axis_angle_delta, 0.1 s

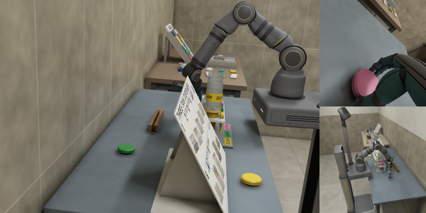R 422 -107 19, 0 0 -100, -43 -90 0, 56, tips 13 4 105, 20 73 105, 5 73 106. Base. Camera 531 1601 539, 3 -96 -29, -100 -5 6

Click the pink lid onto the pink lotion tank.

position: 0.1 0.0 0.3; gripper: 5.6; thumb: 0.0 -0.2 0.0; index: -0.1 0.0 0.0; middle: 0.0 0.0 -0.1
